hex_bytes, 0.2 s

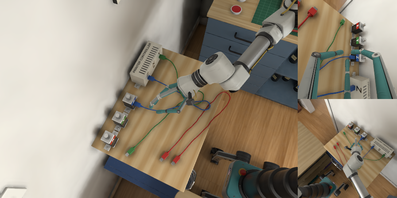R -34 847 318, -74 64 -22, -57 -42 71, 29, tips 0 -21 200, 18 10 199, -18 10 200. Camera 931, -6 92 38, 100 7 0

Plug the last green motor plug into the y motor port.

97874695695686C6F1D5C800800800800800800800800800
